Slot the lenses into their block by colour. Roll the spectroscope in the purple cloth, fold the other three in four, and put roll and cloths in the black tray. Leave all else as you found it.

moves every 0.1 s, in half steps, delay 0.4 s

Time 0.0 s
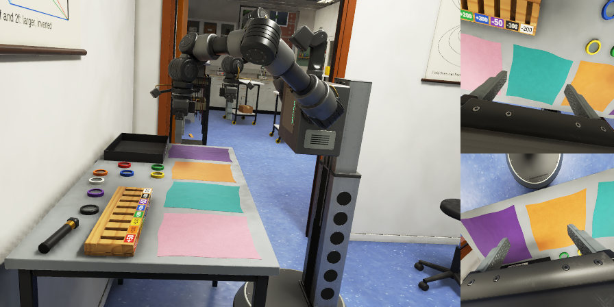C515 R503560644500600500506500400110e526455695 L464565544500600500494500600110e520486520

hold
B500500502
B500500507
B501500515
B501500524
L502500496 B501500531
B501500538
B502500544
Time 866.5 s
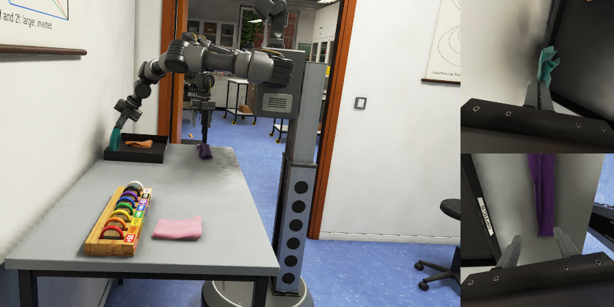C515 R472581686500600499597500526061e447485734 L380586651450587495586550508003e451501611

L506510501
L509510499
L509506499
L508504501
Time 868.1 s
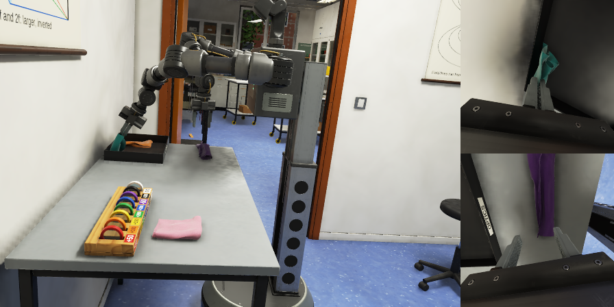C515 R472581686500600499597500526061e447485734 L386593651450587495586550508003e451506608

L508508501
L508508501
L510508502
L509508499
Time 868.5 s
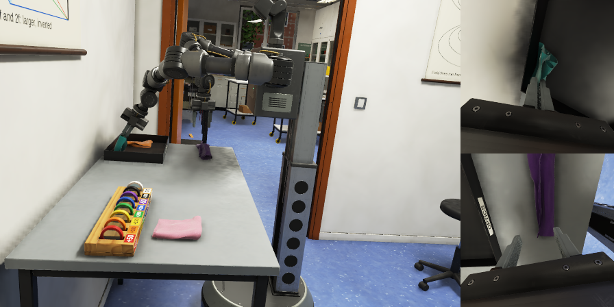C515 R472581686500600499597500526061e447485734 L388595651450587495586550508003e450507607

L509508499
L509506499
L508506501
L508506501
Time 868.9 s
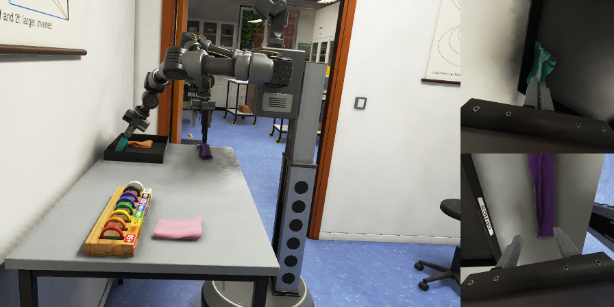C515 R472581686500600499597500526061e447485734 L390597651450587495586550508003e450508607

L508508501
L509508499
L509508499
L509508499
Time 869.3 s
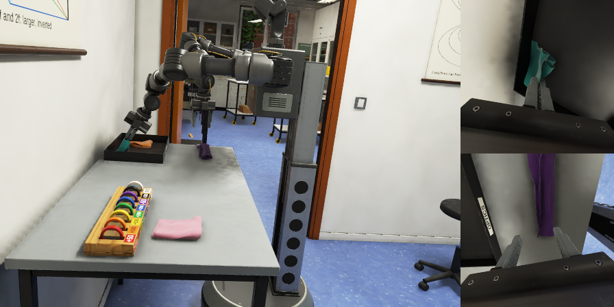C515 R472581686500600499597500526061e447485734 L391598651450587495586550508003e450508607

L508508501
L510506502
L510506502
L509508499
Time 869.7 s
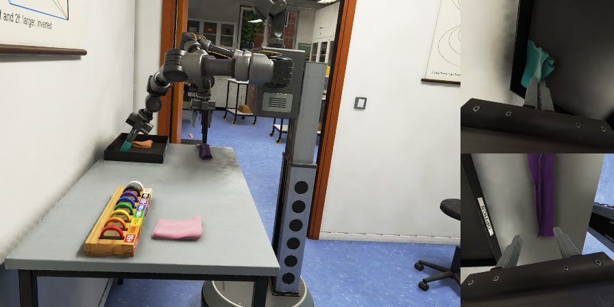C515 R472581686500600499597500526061e447485734 L393600651450587495586550508003e450509606

L509508499
L508506501
L508506501
L510506502501500503500
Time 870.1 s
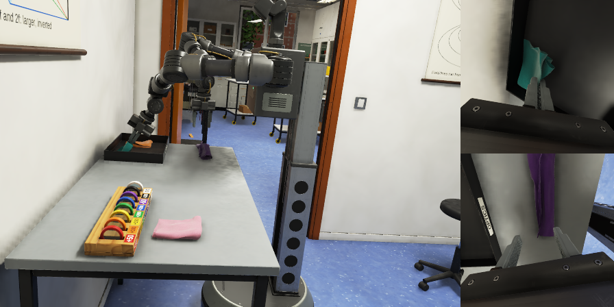C515 R472581686500600499597500526061e447485734 L395602652450587495586550508003e450510606

L511506500
L509508499
L508508501
L508508501
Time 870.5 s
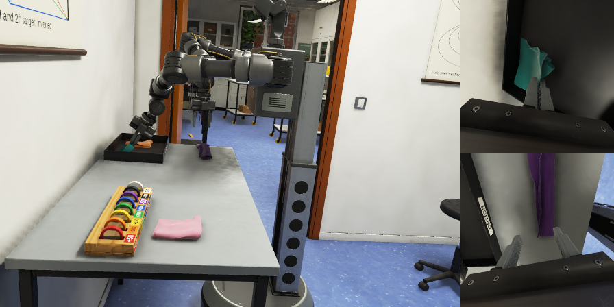C515 R472581686500600499597500526061e447485734 L397603652450587495586550508003e450511606

L508506501499500502500
L509506499
L510506502
L510508502
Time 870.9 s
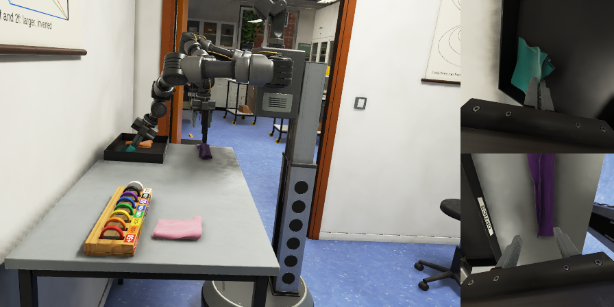C515 R472581686500600499597500526061e447485734 L399605652449586496586551508003e450513605

L508508501
L509506499499500502500
L509506499
L508508501
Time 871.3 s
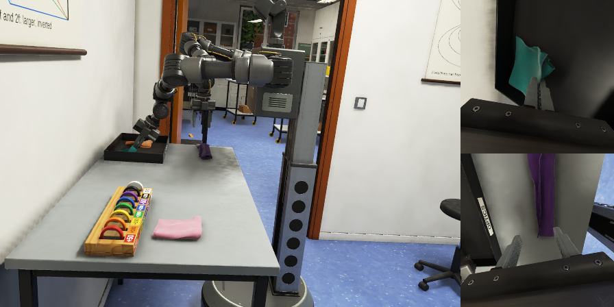C515 R472581686500600499597500526061e447485734 L401606652449586495585552508003e450514605

L508508501499500502500
L508506501
L510506502
L511508500
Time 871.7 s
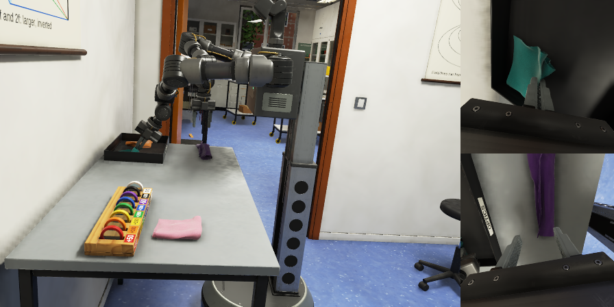C515 R472581686500600499597500526061e447485734 L402608652448585495585552508003e450515605

L509508499501500503500
L507506499e501502503
L508506501e500498504
L507506503
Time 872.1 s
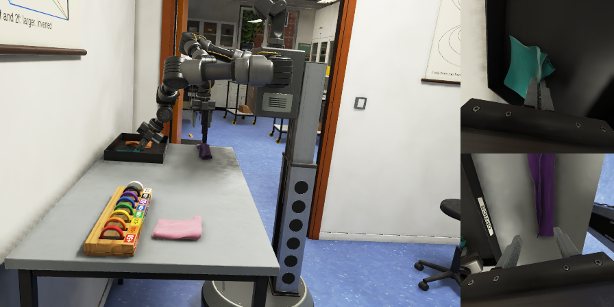C515 R472581686500600499597500526061e447485734 L404610652447585495584553508003e451516606

hold
hold
hold
L501500498500500500510
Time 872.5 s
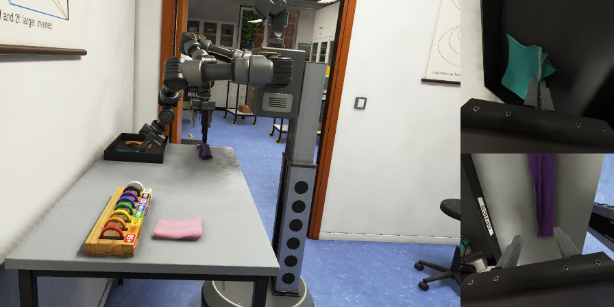C515 R472581686500600499597500526061e447485734 L406611652446584495584554508003e451516606

L501500498499500502507
hold
L500498500
L501496498500502500505
